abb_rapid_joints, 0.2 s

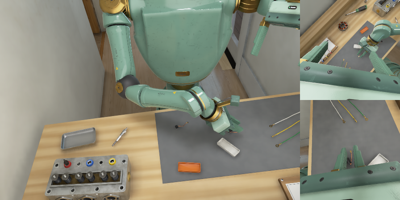R joints 52 -3 -56 84 -143 87 -63, 425 179 41, -11 70 -71, 99 16 0, 18. L joints 81 58 -30 130 131 -121 -127, 438 228 335, 54 -34 -77, -74 -63 -24, 110. Torso joints 304. Camera 928 -3 705, -68 -14 -72, -8 99 -11
T_ROB_R: MoveAbsJ [51.6,-2.7,-55.7,83.7,-143.2,87.0,-62.8], vmax, fine, tool0;
T_ROB_R: g_MoveTo 17.8;
T_ROB_L: MoveAbsJ [80.9,58.1,-29.7,130.2,130.5,-121.4,-127.2], vmax, fine, tool0;
T_ROB_L: g_MoveTo 110.0;
Set_torso [304.4];

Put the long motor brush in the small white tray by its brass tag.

T_ROB_R: MoveAbsJ [51.6,-3.0,-57.6,83.0,-144.2,85.2,-60.1], vmax, fine, tool0;
